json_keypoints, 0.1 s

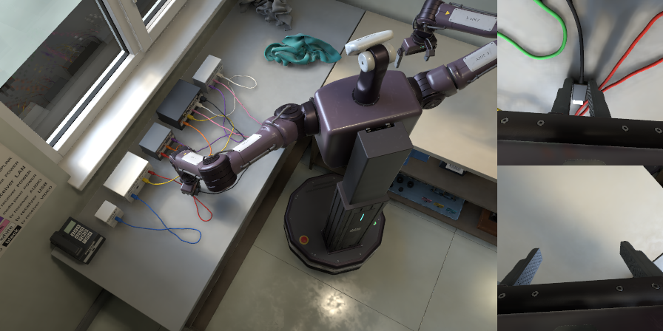R 329 -335 233, 0 0 -100, 0 100 0, 110. L 101 614 13, 0 0 -100, -86 51 0, 21. Base. Camera -585 414 1561, 43 -2 -90, -22 -97 -8
{"right": {"points": [328.9, -335.1, 353.4, 328.6, -400.1, 233.5, 328.6, -270.1, 233.4]}, "left": {"points": [101.7, 614.0, 133.5, 83.7, 624.7, 13.5, 119.1, 603.7, 13.4]}, "base": [0.0, 0.0, 0.000]}

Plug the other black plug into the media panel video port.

{"right": {"points": [328.9, -335.2, 353.5, 328.5, -400.3, 233.5, 328.5, -270.3, 233.5]}, "left": {"points": [101.6, 613.7, 133.5, 92.8, 619.2, 13.5, 110.0, 609.0, 13.4]}, "base": [-0.1, -0.1, 0.000]}
